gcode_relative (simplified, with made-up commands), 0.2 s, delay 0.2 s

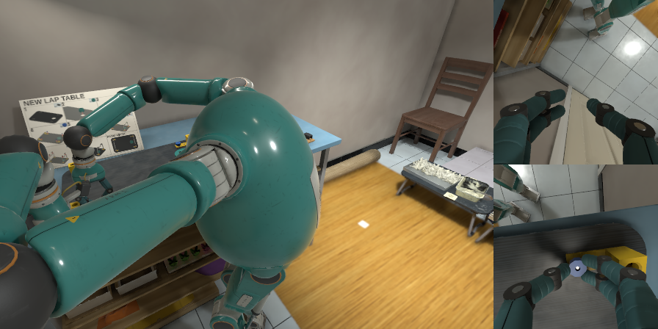R 487 31 889, 5 5 -100, 82 57 7, 12, tips 0 -15 144, 12 16 146, -12 14 146. L 307 316 1016, 0 -1 -100, -94 34 -1, 27, tips 0 23 145, 12 -21 147, -12 -21 147. Base. Camera -116 626 1466, 13 -83 -54, -99 -15 -1

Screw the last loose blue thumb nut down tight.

T1 G91 G1 X-0.8 Y0.7 Z0.0 A1.1 B1.7 C-23.1 S0.0
